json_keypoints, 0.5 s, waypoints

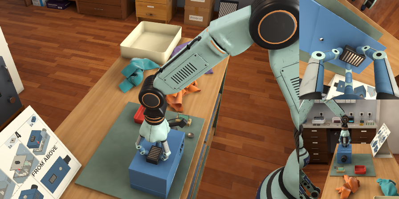R 409 86 948, -1 -1 -100, -11 99 0, 39, tips 0 -26 146, 26 13 146, -24 12 146. Base. Camera 136 634 1679, 36 -68 -64, -89 -45 -2
{"arm": {"points": [409.8, 86.7, 1068.1, 412.1, 56.8, 948.3, 405.6, 115.2, 948.0], "thumb": [0.0, -25.9, 145.7], "index": [25.7, 13.2, 145.8], "middle": [-24.3, 12.2, 146.1]}, "base": [0.0, 0.0, 0.000]}

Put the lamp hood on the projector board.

{"arm": {"points": [414.0, 87.8, 1116.2, 415.4, 65.3, 996.4, 410.6, 108.9, 996.1], "thumb": [0.0, -8.9, 138.2], "index": [0.7, 2.2, 134.8], "middle": [0.7, 1.2, 134.1]}, "base": [0.1, 0.0, 0.000]}
